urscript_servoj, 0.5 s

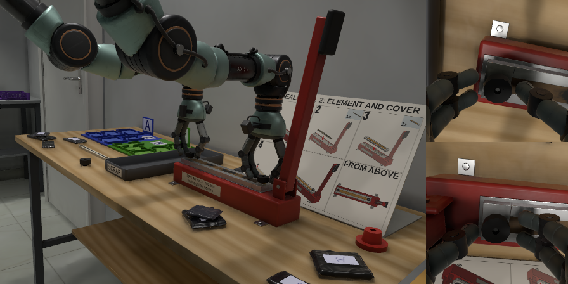R joints 42 -10 48 -7 -90 -92, 619 -139 89, 0 0 -100, -15 99 0, 37, tips 0 -26 145, 12 28 147, -12 27 146. L joints 41 -11 48 -8 -90 106, 617 137 89, 0 0 -100, 15 -99 0, 36, tips 0 27 145, 12 -26 146, -12 -27 146. Torso joints 821. Base. Camera -3 -688 324, 64 75 -19, 77 -64 4
servoj([0.7289, -0.1776, 0.8366, -0.1289, -1.5689, -1.6052]) # right
rq_move(181) # right
set_thumb([0.000, -0.026, 0.145]) # right
set_index([0.012, 0.028, 0.147]) # right
set_middle([-0.012, 0.027, 0.146]) # right
servoj([0.7237, -0.1852, 0.8433, -0.1411, -1.5758, 1.8436]) # left
rq_move(182) # left
set_thumb([0.000, 0.027, 0.145]) # left
set_index([0.012, -0.026, 0.146]) # left
set_middle([-0.012, -0.027, 0.146]) # left
set_torso([0.821])
set_base([0.000, 0.000, 0.0000])

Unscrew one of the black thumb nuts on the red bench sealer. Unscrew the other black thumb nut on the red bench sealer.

servoj([0.7276, -0.1763, 0.8366, -0.1323, -1.5704, -0.4913]) # right
rq_move(182) # right
set_thumb([0.000, -0.027, 0.146]) # right
set_index([0.012, 0.026, 0.147]) # right
set_middle([-0.012, 0.026, 0.146]) # right
servoj([0.7196, -0.1834, 0.8500, -0.1363, -1.5743, 0.7300]) # left
rq_move(181) # left
set_base([0.000, 0.000, -0.0003])
